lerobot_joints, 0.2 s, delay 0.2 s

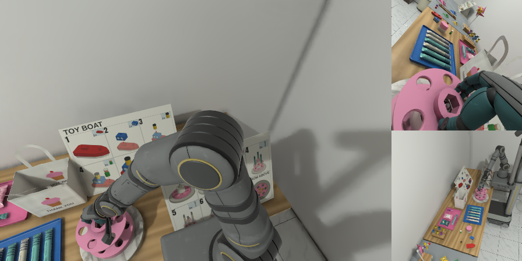R joints -28 19 26 129 -1 -3 -10, 281 356 143, -1 3 -100, 47 88 2, 44, tips 12 11 104, 18 69 105, 3 66 105. Torso joints 565. Base. Camera 14 134 775, 63 -22 -75, -33 -94 0
{"j1.pos": -28.1, "j2.pos": 18.7, "j3.pos": 26.5, "j4.pos": 128.9, "j5.pos": -1.1, "j6.pos": -3.0, "j7.pos": -9.9, "grip.pos": 54, "thumb_x.pos": 12.3, "thumb_y.pos": 10.9, "thumb_z.pos": 104.3, "index_x.pos": 17.7, "index_y.pos": 68.5, "index_z.pos": 105.1, "middle_x.pos": 2.9, "middle_y.pos": 66.1, "middle_z.pos": 104.8, "t1.pos": 565.4, "forward.pos": 0.0, "left.pos": 0.0, "turn_left.pos": 0.0}

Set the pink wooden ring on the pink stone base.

{"j1.pos": -28.7, "j2.pos": 19.5, "j3.pos": 25.8, "j4.pos": 128.8, "j5.pos": -1.2, "j6.pos": -3.7, "j7.pos": -10.1, "grip.pos": 36, "thumb_x.pos": 14.6, "thumb_y.pos": 38.8, "thumb_z.pos": 97.4, "index_x.pos": 16.9, "index_y.pos": 49.3, "index_z.pos": 101.3, "middle_x.pos": 3.4, "middle_y.pos": 57.8, "middle_z.pos": 103.0, "t1.pos": 565.4, "forward.pos": 0.0, "left.pos": -0.1, "turn_left.pos": 0.0}
